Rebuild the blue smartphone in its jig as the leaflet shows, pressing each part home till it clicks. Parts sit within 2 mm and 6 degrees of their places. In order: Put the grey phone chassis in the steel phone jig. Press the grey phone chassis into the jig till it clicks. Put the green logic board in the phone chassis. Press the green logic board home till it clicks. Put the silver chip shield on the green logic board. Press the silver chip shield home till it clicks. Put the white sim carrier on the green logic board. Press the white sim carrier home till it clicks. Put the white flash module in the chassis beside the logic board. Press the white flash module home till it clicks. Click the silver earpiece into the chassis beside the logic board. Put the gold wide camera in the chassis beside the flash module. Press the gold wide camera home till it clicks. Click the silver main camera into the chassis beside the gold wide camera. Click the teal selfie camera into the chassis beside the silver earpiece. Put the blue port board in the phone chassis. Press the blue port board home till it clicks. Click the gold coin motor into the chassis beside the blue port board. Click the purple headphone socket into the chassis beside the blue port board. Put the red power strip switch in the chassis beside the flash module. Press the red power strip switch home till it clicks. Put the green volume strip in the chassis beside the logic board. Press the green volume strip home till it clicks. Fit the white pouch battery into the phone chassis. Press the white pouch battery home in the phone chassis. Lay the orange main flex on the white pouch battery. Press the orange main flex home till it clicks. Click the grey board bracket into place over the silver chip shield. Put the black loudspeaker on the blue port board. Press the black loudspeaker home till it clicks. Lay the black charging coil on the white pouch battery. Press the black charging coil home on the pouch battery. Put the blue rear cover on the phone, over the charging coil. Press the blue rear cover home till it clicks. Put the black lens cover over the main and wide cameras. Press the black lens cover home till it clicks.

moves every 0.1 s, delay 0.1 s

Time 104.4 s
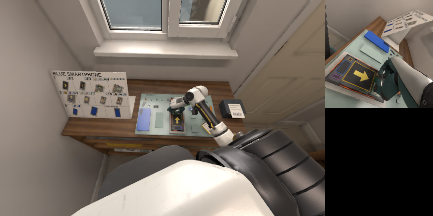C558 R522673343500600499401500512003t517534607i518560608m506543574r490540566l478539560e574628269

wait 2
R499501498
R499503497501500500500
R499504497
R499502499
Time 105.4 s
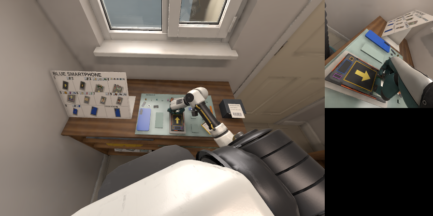C558 R522674342500600500401500512003t517534607i518560607m506543574r490540566l478539560e574628268

hold
hold
R504495502t500495500i499506501
R509491506i499507501
R521490515500499500500
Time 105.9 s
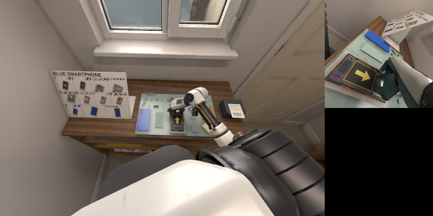C558 R523673343500600500401500512006t517532607i518563608m506543574r490540566l478539560e576627269

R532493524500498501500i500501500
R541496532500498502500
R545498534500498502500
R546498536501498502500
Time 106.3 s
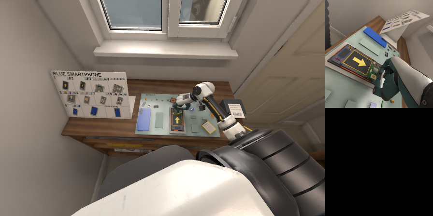C558 R535672352498600500401498510010t517529607i517566608m506543574r490540566l478539560e584618279

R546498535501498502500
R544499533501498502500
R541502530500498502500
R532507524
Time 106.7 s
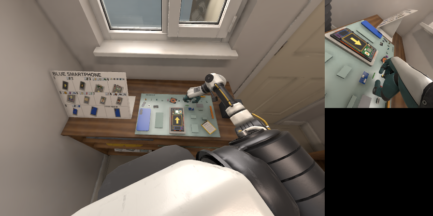C558 R552672365495600500400495507010t517529607i517566608m506543574r490540566l478539560e585612290

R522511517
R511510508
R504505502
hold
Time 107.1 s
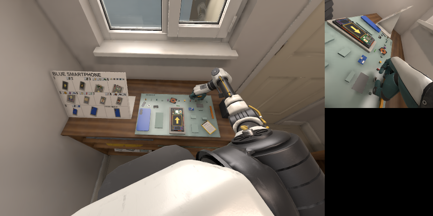C558 R560676371494600500400494507010t517529607i517566608m506543574r490540566l478539560e580610296

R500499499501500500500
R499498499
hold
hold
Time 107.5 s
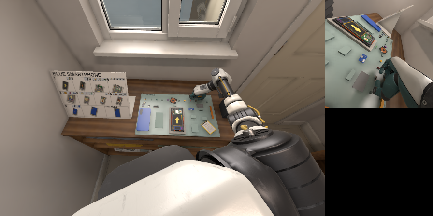C558 R560676371494600501400494506010t517529607i517566608m506543574r490540566l478539560e580610296

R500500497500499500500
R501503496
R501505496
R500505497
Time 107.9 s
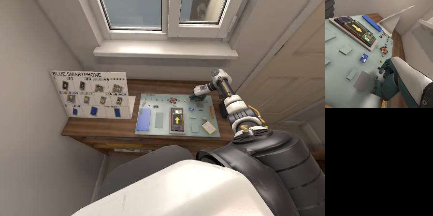C558 R560678371494600501400494505010t517529607i517566608m506543574r490540566l478539560e580611296

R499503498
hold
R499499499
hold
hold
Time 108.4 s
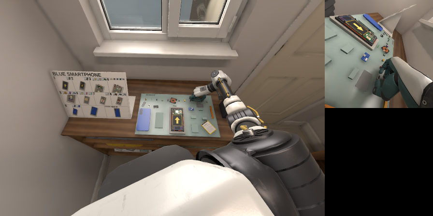C558 R560679371494600501400494506010t517529607i517566608m506543574r490540566l478539560e579611296

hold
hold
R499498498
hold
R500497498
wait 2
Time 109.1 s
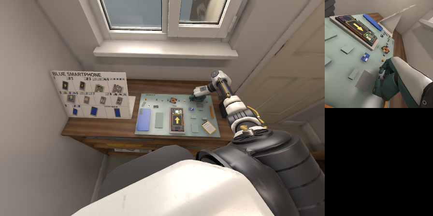C558 R560679370494600501400494505010t517529607i517566608m506543574r490540566l478539560e579611296

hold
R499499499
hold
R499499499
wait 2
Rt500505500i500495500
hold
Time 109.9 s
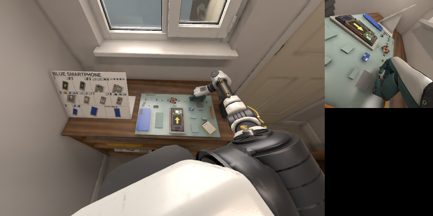C558 R560679370494600501400494506010t517529607i517566608m506543574r490540566l478539560e579611296

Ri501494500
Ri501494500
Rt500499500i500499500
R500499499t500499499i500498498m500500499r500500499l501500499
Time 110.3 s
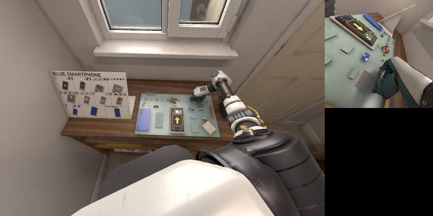C558 R560679370494600501400494505004t517533607i518560609m506543574r490540566l478539560e579611296

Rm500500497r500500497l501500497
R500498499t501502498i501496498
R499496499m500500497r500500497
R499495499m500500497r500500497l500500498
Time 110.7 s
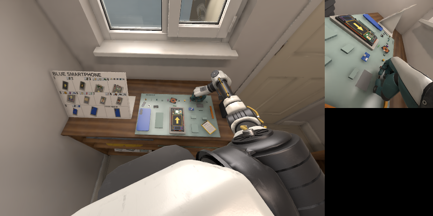C558 R561679370494600501400494506004t518532606i518559608m507543572r490540563l479539557e579611296

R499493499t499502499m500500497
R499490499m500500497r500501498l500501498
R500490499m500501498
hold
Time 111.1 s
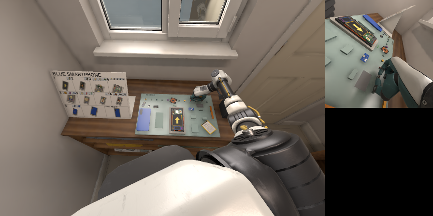C558 R560677371494600501400494506003t518533606i518560608m507543568r490541560l478540555e580610295

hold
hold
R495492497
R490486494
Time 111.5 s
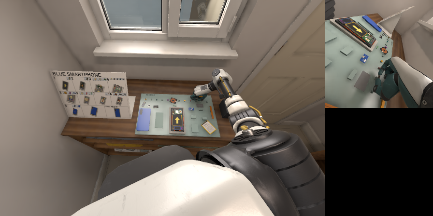C558 R560676370494600501400494506004t518533606i518560608m507544567r490541560l478540554e581610295

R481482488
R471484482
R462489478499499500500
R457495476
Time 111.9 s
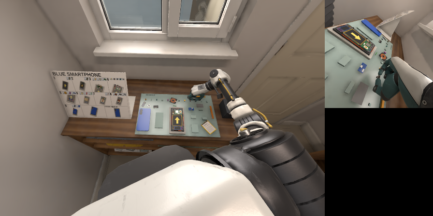C558 R551670365494600500400494505004t518533606i518560608m507544567r490541560l478540554e585612289

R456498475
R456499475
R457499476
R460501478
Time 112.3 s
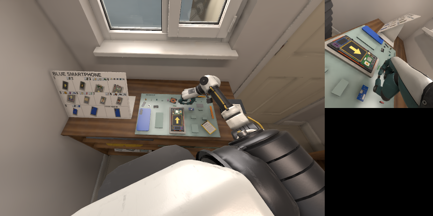C558 R534670356494600500400494505004t518533606i518560608m507544567r490541560l478540554e582619281

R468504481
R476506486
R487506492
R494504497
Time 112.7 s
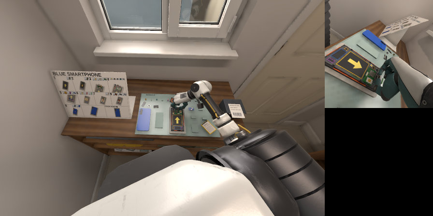C558 R525673351494600500400494505004t518533606i518560608m507544567r490541560l478540554e576624277

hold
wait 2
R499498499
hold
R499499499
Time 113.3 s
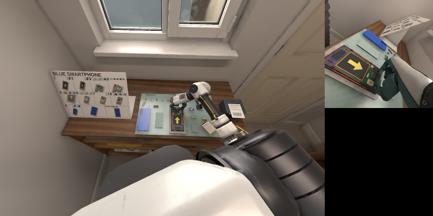C558 R525673350494600500400494505004t518533606i518560608m507544567r490541560l478540554e575625277

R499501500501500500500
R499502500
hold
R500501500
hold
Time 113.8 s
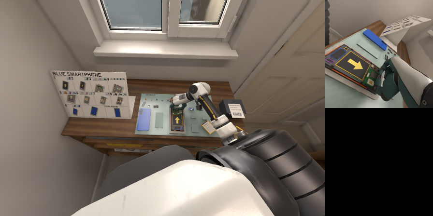C558 R525674350494600500400494505004t518533606i518560608m507544567r490541560l478540554e575625277

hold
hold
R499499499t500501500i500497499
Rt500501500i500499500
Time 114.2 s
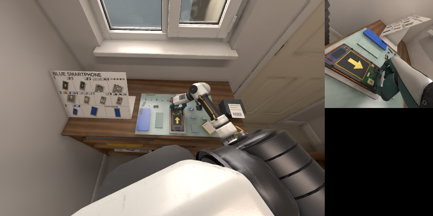C558 R525675351494600500400494505004t518533606i518560608m507544567r490541560l478540554e575625277

Rt500499500i500501500
Rt500496501i500504500
hold
hold
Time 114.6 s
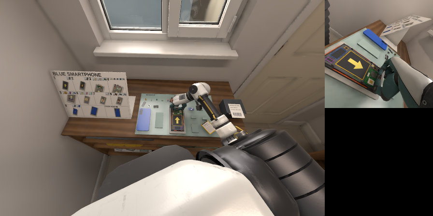C558 R525675351494600500400494505007t518531606i518562608m507544567r490541560l478540554e575625277

Rt500498500
hold
R500498499
R500496499
R500494499i500501500
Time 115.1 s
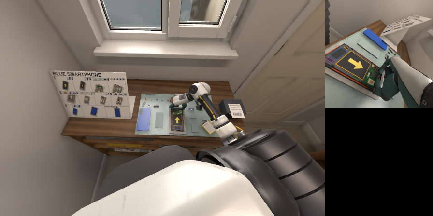C558 R525674350494600500400494505010t518529606i518563608m507544567r490541560l478540554e575625276

R501494500500500499500t500501500m500499503r500500502l500500502
R503495501500500498500m500499505r500499504
R507496502500500497500i500500499m500500505r500499505l500500503
R509497502500500496500m500500504r500499503
